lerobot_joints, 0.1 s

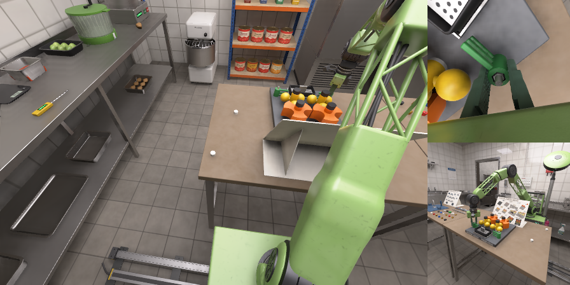R joints 20 44 86 0 50 -80, 902 -309 47, 0 0 -100, 86 -50 0, 27. Torso joints 565. Base. Camera 16 205 622, 64 9 -77, 13 -99 0
{"j1.pos": 20.1, "j2.pos": 44.2, "j3.pos": 85.5, "j4.pos": 0.1, "j5.pos": 50.3, "j6.pos": -80.0, "grip.pos": 26, "t1.pos": 565.4, "forward.pos": 0.0, "left.pos": 0.0, "turn_left.pos": 0.0}

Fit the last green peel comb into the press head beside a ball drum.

{"j1.pos": 20.1, "j2.pos": 44.3, "j3.pos": 85.6, "j4.pos": 0.1, "j5.pos": 50.2, "j6.pos": -80.0, "grip.pos": 41, "t1.pos": 565.3, "forward.pos": 0.1, "left.pos": 0.0, "turn_left.pos": 0.0}
